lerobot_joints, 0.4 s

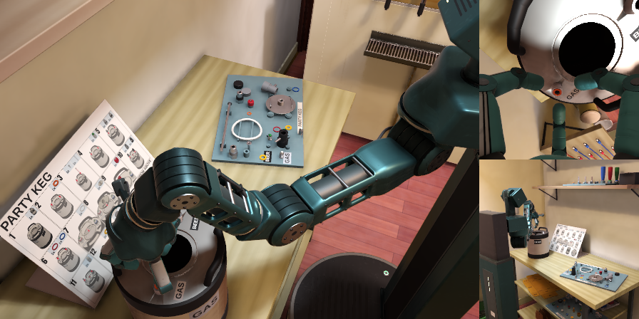R joints -42 83 64 -20 -110 -163, 532 358 1066, 0 0 -100, -98 -21 0, 43, tips 0 -30 136, 26 15 136, -26 15 136. Torso joints 471. Base. Camera 321 665 1705, 14 -67 -73, -98 -20 0
{"j1.pos": -41.8, "j2.pos": 82.7, "j3.pos": 64.4, "j4.pos": -19.6, "j5.pos": -110.0, "j6.pos": -163.2, "grip.pos": 29, "thumb_x.pos": 0.0, "thumb_y.pos": -29.8, "thumb_z.pos": 136.1, "index_x.pos": 25.9, "index_y.pos": 15.0, "index_z.pos": 136.5, "middle_x.pos": -26.2, "middle_y.pos": 15.1, "middle_z.pos": 136.5, "t1.pos": 470.6, "forward.pos": 0.0, "left.pos": 0.0, "turn_left.pos": 0.0}

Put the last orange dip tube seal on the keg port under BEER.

{"j1.pos": -31.6, "j2.pos": 84.9, "j3.pos": 63.0, "j4.pos": -23.3, "j5.pos": -111.8, "j6.pos": -160.4, "grip.pos": 30, "thumb_x.pos": 0.0, "thumb_y.pos": -29.7, "thumb_z.pos": 136.1, "index_x.pos": 26.3, "index_y.pos": 14.7, "index_z.pos": 136.4, "middle_x.pos": -26.5, "middle_y.pos": 14.8, "middle_z.pos": 136.4, "t1.pos": 470.5, "forward.pos": 0.0, "left.pos": 0.0, "turn_left.pos": 0.0}
